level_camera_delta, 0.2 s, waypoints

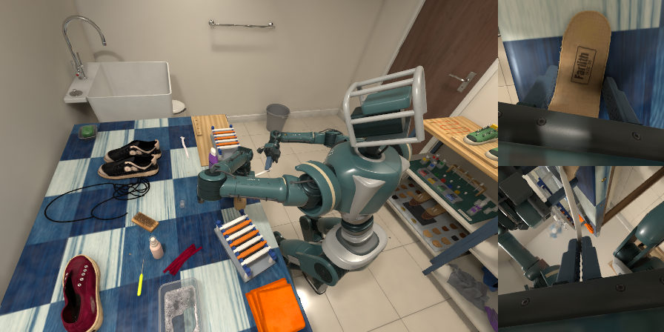R 170 780 804, -23 24 -94, 44 89 12, 5. L 42 838 678, -1 97 -25, -100 0 2, 60. Base. Camera 1594, 7 69 72, 100 -10 0

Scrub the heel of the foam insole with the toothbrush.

R494498498500499499495 L500500500500500500495 B500500500
